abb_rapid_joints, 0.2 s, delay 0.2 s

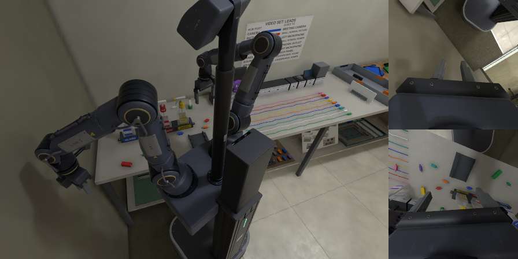R joints -3 -1 1 118 -22 66 13, 331 -252 319, 0 0 -100, 0 100 0, 110. L joints 65 -14 8 114 -10 64 61, 191 468 321, 0 0 -100, -91 -41 0, 36. Torso joints 577. Base. Camera -376 386 970, 57 -45 -69, -64 -77 -3
T_ROB_R: MoveAbsJ [-2.7,-1.1,1.2,117.9,-22.0,66.3,13.4], vmax, fine, tool0;
T_ROB_R: g_MoveTo 110.0;
T_ROB_L: MoveAbsJ [65.1,-14.0,8.4,113.9,-10.0,63.6,60.8], vmax, fine, tool0;
T_ROB_L: g_MoveTo 36.1;
Set_torso [577.4];
Set_base [0.0,0.0,0.0];

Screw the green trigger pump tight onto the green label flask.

T_ROB_L: MoveAbsJ [65.1,-14.0,8.4,113.9,-10.0,63.5,60.8], vmax, fine, tool0;
Set_base [-0.1,0.4,11.5];
